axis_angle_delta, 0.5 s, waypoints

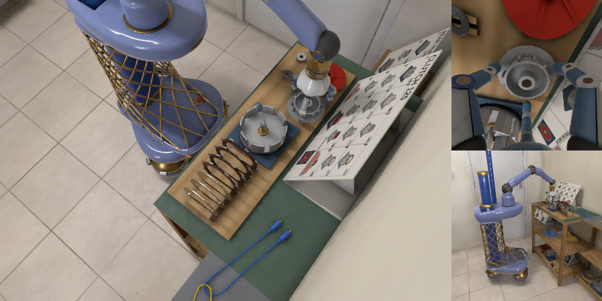R 636 75 858, -1 -1 -100, 97 -26 0, 96, tips 0 -56 147, 48 28 146, -48 28 146. Base. Camera 858 -518 1838, -29 29 -91, 78 63 -5

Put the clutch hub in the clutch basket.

position: 0.0 0.0 -0.7; rotation: 0.21 -0.97 0.14 0.1; gripper: 8.3; thumb: 0.0 0.8 -0.1; index: -0.7 -0.5 0.0; middle: 0.8 -0.5 0.0
